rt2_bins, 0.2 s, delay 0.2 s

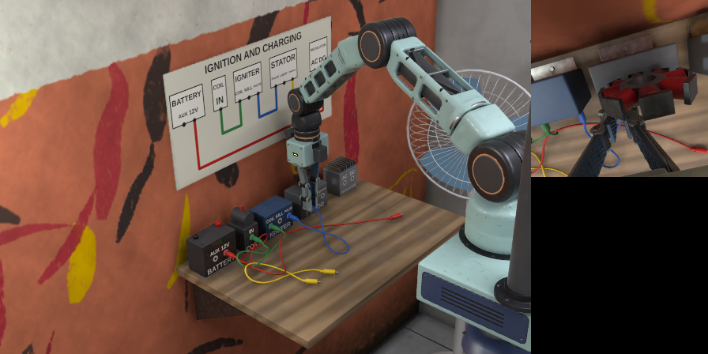R 620 -146 53, -3 0 -100, 1 -100 0, 10. Base. Camera -481 1093 986, 63 -62 -46, -72 -70 -5

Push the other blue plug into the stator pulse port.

0 120 128 128 128 129 128 207 128 128 128
